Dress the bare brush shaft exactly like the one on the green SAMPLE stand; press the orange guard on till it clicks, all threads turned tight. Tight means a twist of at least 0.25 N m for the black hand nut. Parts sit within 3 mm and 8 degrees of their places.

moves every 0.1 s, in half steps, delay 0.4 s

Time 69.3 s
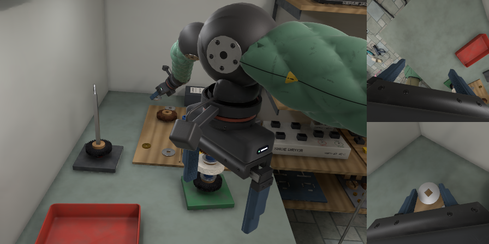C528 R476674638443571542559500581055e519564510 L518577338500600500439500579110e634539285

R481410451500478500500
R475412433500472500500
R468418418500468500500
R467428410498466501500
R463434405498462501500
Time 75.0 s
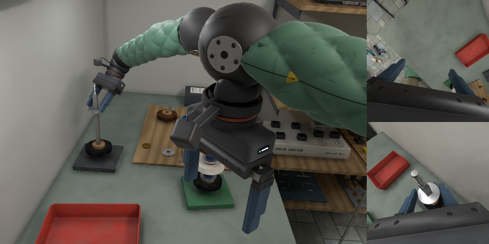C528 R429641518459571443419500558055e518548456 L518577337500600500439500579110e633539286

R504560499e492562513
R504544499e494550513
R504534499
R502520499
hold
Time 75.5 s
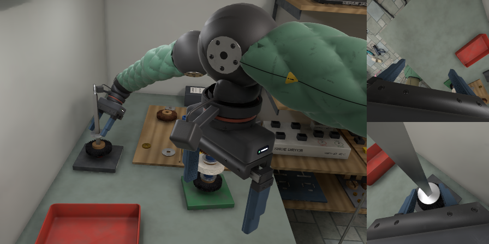C528 R429663518458571443419500558055e516560459 L518577337500600500439500579110e634539285

R504500499
hold
hold
R502498499499500498513
hold
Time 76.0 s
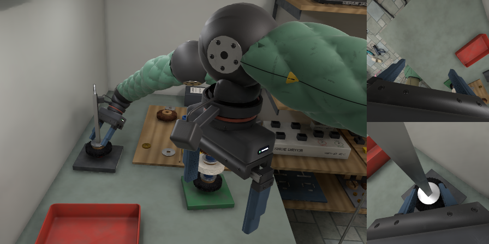C528 R429671517458570443419500559055e515566461 L518577337500600500439500579110e634539285

hold
R504494501
R509484508
R517470519
R529452536
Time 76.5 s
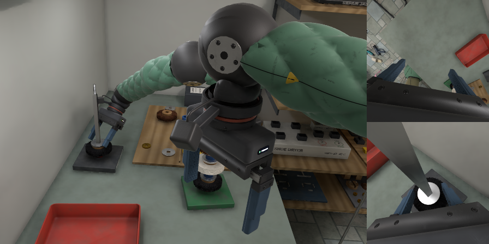C528 R429672517459571443419500559068e515566461 L518577337500600500439500579110e634539285

R542438549
R557432561500506500478
R571442564500514500500e503466514
R585460564500522500500e504466507
R595480560500528500500e503478503
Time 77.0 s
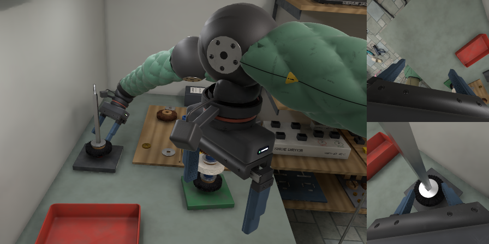C528 R434664524459571443419500559068e516561462 L518577337500600500439500579110e634539285

R600496558500532500500e503486501
R602502558500534500500
R602506558500534500500
R604506557499536498500
R604506555499536498500
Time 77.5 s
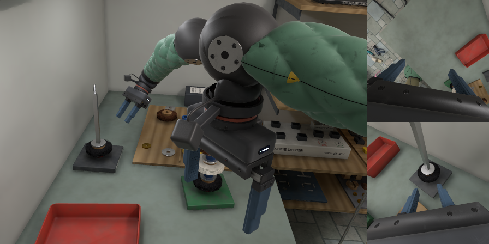C528 R453656539449571451431500572046e517552463 L518577337500600500439500579110e634539285

R606504557500536500500
R601506554500534500500
R601508554500532500500
R591516549500528500500
R576530542500522500500
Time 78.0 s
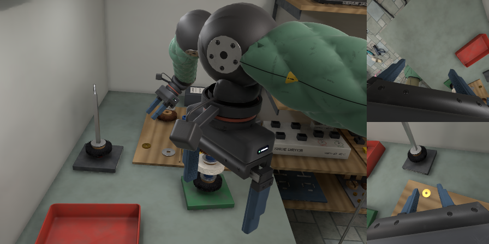C528 R481658555435570471459500591046e517547468 L518577337500600500439500579110e633539286

R553542530499516498500
R533546516499512498500
R517540507
R509532501
R504518501
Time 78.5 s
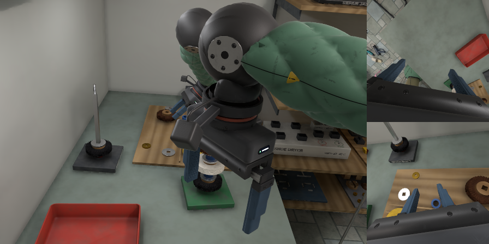C528 R502665566430571486481501598046e517550477 L518577337500600500439500579110e633539286

hold
hold
hold
R506514504
R510534509
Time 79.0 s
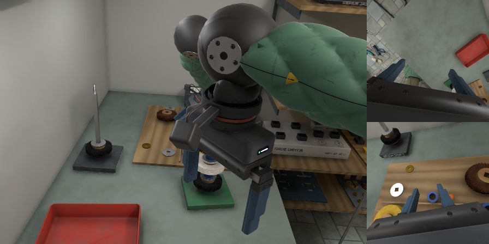C528 R503673567430571488484501599046e516554481 L518577337500600500439500579110e633539286

R509544508
R505540502501500502500
R504532499
R504526499
R502516499
R503510501
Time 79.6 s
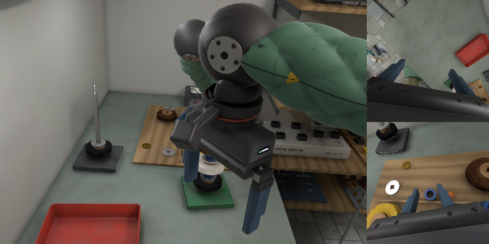C528 R504680569430571488484501599046e515559485 L518577337500600500439500579110e633539286

R503504501
hold
hold
R504496499500500500460
R504496499500500500460
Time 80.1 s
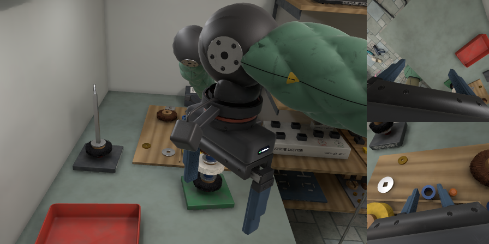C528 R504685569430570488484500599046e515562487 L518577337500600500439500579110e633539285

R502496499500500500460
R502496499500500500464
R503494501
R504482501
R503468501
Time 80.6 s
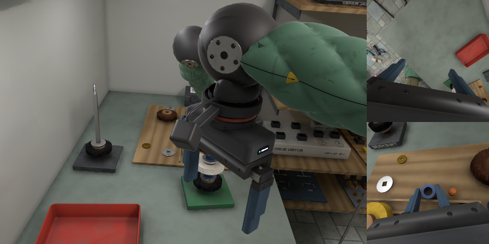C528 R505686569430571488484500599033e515562487 L518577337500600500439500579110e633539286

R502450499
R502440499
R504442499
R504456499
R502474499
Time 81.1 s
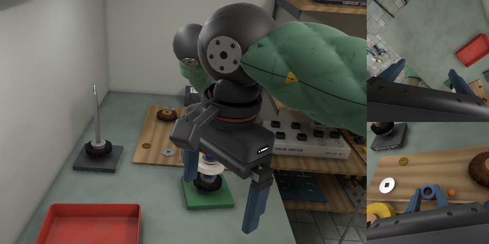C528 R505682569430571488484500599033e515561486 L518577337500600500439500579110e633539286

hold
hold
hold
hold
hold
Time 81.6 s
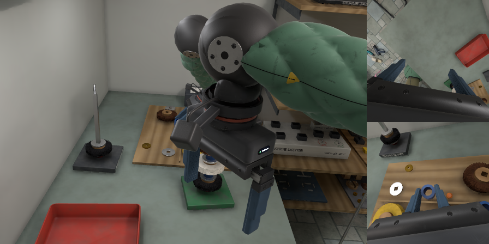C528 R505672569430571488484500599033e516554482 L518577337500600500439500579110e633539286

hold
hold
R502496499
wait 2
R501474497
R499448496500498500500
R490424491500494500500
R480410486500488500500
